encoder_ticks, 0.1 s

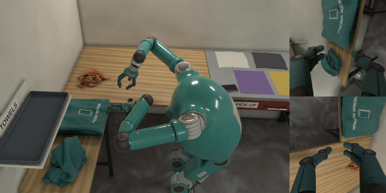R joints 105 79 -49 134 88 -97 79, 453 -191 997, 42 1 -91, 91 1 42, 29, tips 0 -24 146, 12 22 146, -12 22 146. L joints 103 43 -69 136 32 -113 100, 495 41 949, 83 0 -56, -56 -1 -83, 69, tips 0 44 145, 12 -42 147, -12 -42 147. Torso joints 388. Base. Camera 255 1228 2074, 4 -77 -63, -100 -5 0
3242,2945,1492,3567,3045,950,2944,29,0,-24,146,12,22,146,-12,22,146,3217,2540,1268,3592,2408,767,3189,69,0,44,145,12,-42,147,-12,-42,147,388,0,0,2048

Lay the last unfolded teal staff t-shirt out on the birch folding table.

3241,2945,1491,3567,3044,950,2945,29,0,-25,146,12,22,146,-12,22,147,3288,2671,1295,3618,2571,852,3184,70,0,44,145,12,-43,147,-12,-43,147,388,0,0,2048
